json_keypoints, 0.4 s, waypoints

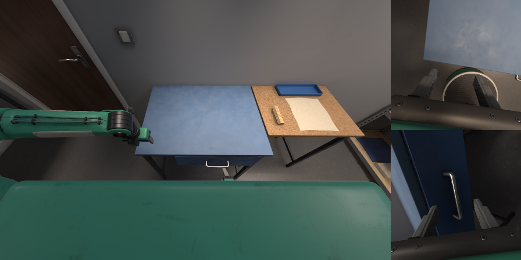R 301 -161 145, 77 0 -64, -64 1 -77, 66. L 416 250 349, 20 0 -98, -1 -100 0, 68. Base. Head 0 57. Camera 123 1 908, 54 0 -84, 0 -100 0
{"right": {"points": [209.2, -161.3, 221.6, 328.8, -161.2, 177.7, 274.1, -160.7, 112.0]}, "left": {"points": [392.3, 249.8, 467.0, 416.1, 205.8, 349.4, 416.6, 293.6, 349.5]}, "base": [0.0, 0.0, 0.000], "head": [0.001, 0.999]}

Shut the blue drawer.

{"done": true}
